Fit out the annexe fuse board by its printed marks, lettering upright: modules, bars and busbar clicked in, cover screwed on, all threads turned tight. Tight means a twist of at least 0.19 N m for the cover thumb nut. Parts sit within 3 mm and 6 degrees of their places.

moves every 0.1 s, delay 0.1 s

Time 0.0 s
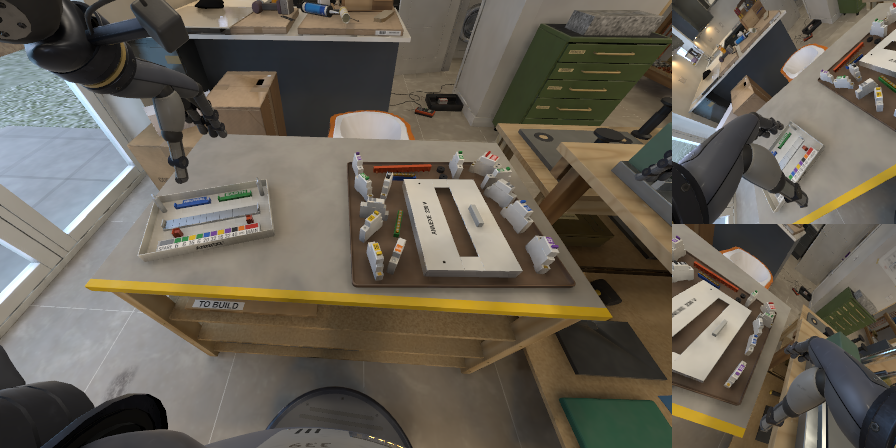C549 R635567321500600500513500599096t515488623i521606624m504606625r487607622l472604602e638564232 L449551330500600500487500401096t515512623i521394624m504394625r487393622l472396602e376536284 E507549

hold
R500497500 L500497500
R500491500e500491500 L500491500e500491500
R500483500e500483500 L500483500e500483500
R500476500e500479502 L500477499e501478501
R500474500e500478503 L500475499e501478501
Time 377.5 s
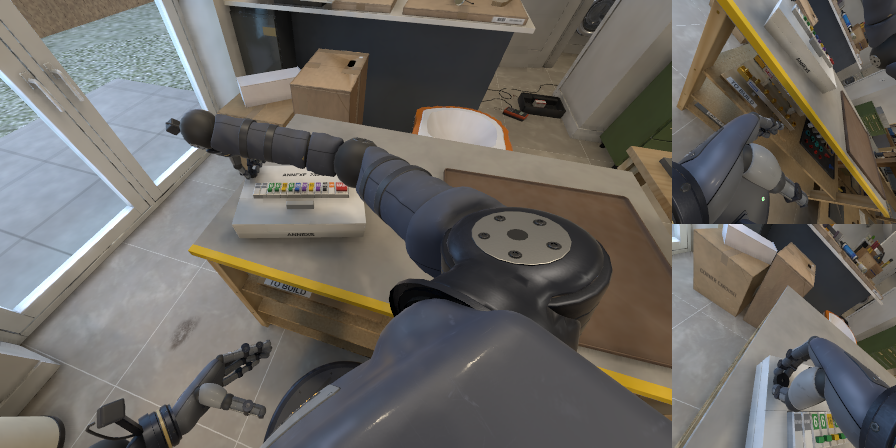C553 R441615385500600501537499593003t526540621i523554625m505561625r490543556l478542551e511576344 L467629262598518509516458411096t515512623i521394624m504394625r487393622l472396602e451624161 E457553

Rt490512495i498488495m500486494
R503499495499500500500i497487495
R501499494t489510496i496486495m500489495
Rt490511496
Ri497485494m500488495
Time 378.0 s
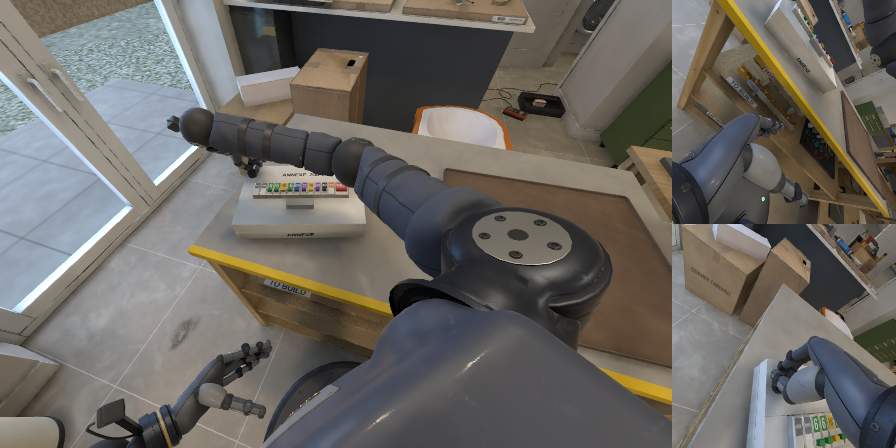C553 R441615385500600501539499592000t529548618i523554625m505556624r490543556l478542551e510576344 L467629262598518509516458411096t515512623i521394624m504394625r487393622l472396602e451624161 E457553

Rt493511496
R501500493499496499500t492502499i499492496m500495496r500499502l500499501
R501500493499494499500t490485504i502507500m500507500r500499503l501499503
Rt489473505i502517500m500516500r500498508l501498507
Rt488469506i501516500m500517501r500499505l500499504
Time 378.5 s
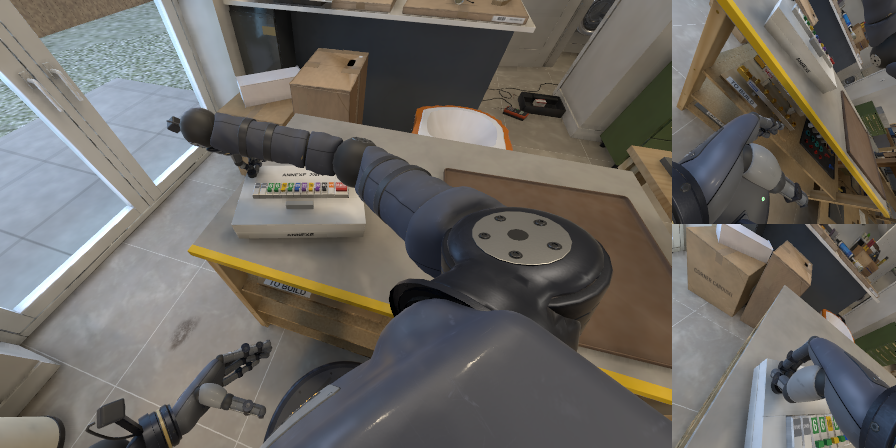C553 R441615385501600501536499593000t529549618i522556625m506557624r490542558l478541552e511576344 L467629262598518509516458411096t515512623i521394624m504394625r487393622l472396602e450624161 E457553

R500499493498498500500t482465507m500511501
R500500492t480463506m500503501r500500502l500500502
Rt478462504l501499503
Rt478461502r500500502
Rt476461501r500500502
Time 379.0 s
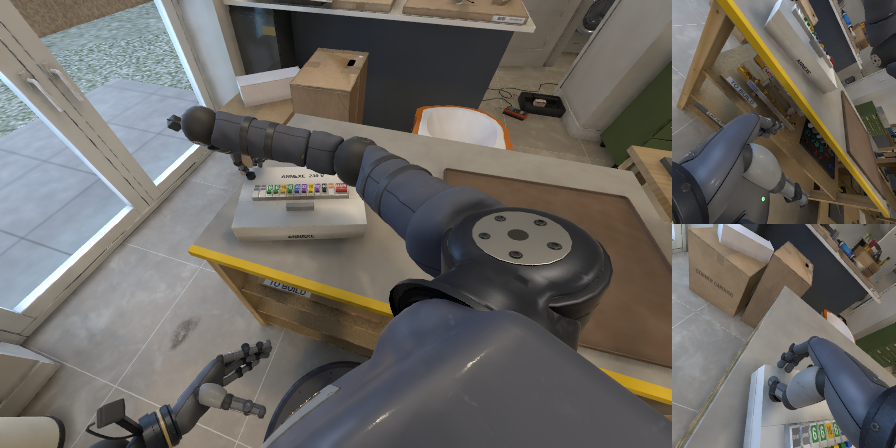C553 R441615386500600501536499593023t526534621i524572625m506573626r490541564l479539559e511576344 L467629262598518509516458411096t515512623i521394624m504394625r487393622l472396602e450624160 E457553

Rt474463499
Rt473465498
Rt472468497
Rt472471496
Rt472473496
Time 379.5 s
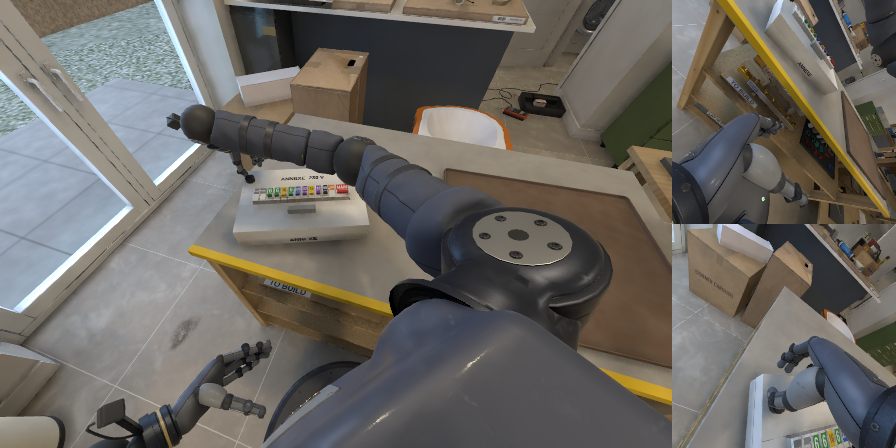C553 R441614386499600501537499593034t521523624i524572625m506572626r490541566l479538559e511576344 L467629262598518509516458411096t515512623i521394624m504394625r487393622l472396602e451624160 E457553

Rt473474495
Rt474476495
Rt475478496
Rt476479496
Rt477480496
Rt477481497
